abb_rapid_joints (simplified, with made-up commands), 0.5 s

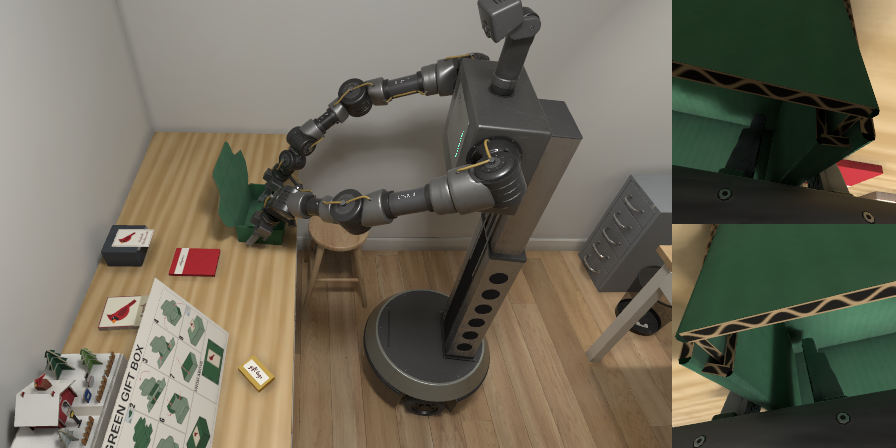R joints 72 7 -118 45 -31 -16 131, 737 -155 829, 55 2 -83, -3 100 0, 35. L joints 58 -2 -74 33 -30 -39 94, 731 66 827, 55 1 -84, -3 100 0, 35. Torso joints 845. Base. Camera 399 1097 1976, 3 -70 -71, -99 -10 5
T_ROB_R: MoveAbsJ [71.8,6.8,-118.0,44.8,-31.0,-15.9,131.3], v10, fine, tool0;
T_ROB_R: g_MoveTo 34.5;
T_ROB_L: MoveAbsJ [58.1,-2.2,-73.7,33.0,-30.2,-39.0,93.5], v10, fine, tool0;
T_ROB_L: g_MoveTo 35.1;
Set_torso [844.8];
Set_base [0.0,0.0,0.0];

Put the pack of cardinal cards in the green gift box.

T_ROB_R: MoveAbsJ [71.9,7.5,-117.9,46.7,-30.0,-18.0,131.4], v20, fine, tool0;
T_ROB_L: MoveAbsJ [57.8,-1.2,-74.6,35.7,-29.1,-40.5,94.1], v30, fine, tool0;
Set_torso [845.6];
Set_base [0.2,0.0,0.0];
